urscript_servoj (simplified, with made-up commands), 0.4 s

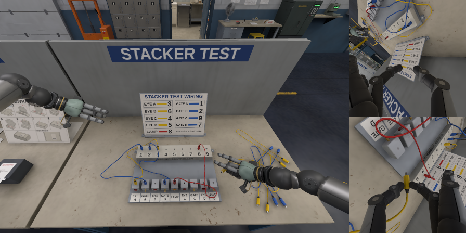R joints -11 75 -27 118 -23 -5 42, 430 -265 116, 45 54 -72, 35 63 69, 9, tips 0 -16 145, 23 83 143, 0 10 146, -23 81 144. L joints 79 63 -78 68 -69 40 -22, 615 364 314, 22 -72 -65, 61 62 -49, 23, tips 0 21 145, 23 -102 129, 0 -19 147, -23 -99 133. Torso joints 921. Base. Head 0 45. Camera 136 0 790, 70 0 -71, 0 -100 0
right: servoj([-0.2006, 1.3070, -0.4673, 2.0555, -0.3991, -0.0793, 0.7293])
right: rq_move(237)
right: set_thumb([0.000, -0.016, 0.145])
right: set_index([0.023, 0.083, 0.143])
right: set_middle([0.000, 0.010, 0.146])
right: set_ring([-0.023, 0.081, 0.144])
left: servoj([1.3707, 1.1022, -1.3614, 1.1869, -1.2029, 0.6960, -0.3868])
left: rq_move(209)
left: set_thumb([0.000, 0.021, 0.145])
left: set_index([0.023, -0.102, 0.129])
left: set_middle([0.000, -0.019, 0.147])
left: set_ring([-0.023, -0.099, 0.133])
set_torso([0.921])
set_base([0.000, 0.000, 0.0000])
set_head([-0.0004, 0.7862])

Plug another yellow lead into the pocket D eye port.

right: servoj([-0.2438, 1.3195, -0.5010, 2.1546, -0.2792, -0.1858, 0.4148])
right: rq_move(255)
right: set_thumb([0.000, -0.009, 0.142])
right: set_index([0.023, 0.088, 0.140])
right: set_middle([0.000, 0.001, 0.142])
right: set_ring([-0.023, 0.080, 0.144])
left: set_middle([0.000, -0.020, 0.147])
left: set_ring([-0.023, -0.102, 0.129])
set_base([0.000, 0.000, 0.0002])
